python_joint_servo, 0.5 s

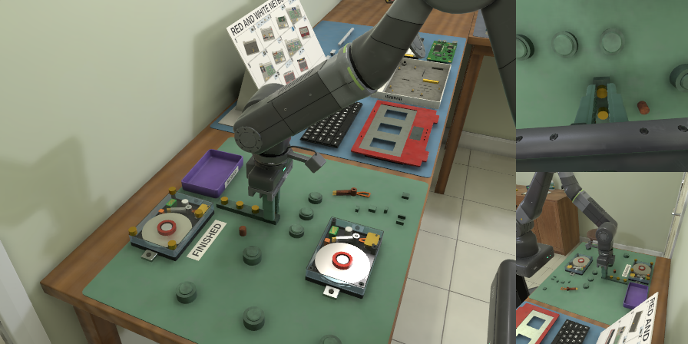R joints -2 47 82 0 51 1, 591 -46 25, 0 -1 -100, -3 100 -1, 13. Torso joints 409. Base. Camera 320 574 616, 35 -73 -59, -91 -42 -2
arm.servo_j([-0.038, 0.823, 1.435, -0.007, 0.883, 0.009])
arm.gripper.move(0.013)
torso.move(0.409)
base.move(0.000, 0.000, 0.000)

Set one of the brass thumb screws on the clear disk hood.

arm.servo_j([-0.038, 0.785, 1.427, -0.007, 0.929, -0.017])
arm.gripper.move(0.000)
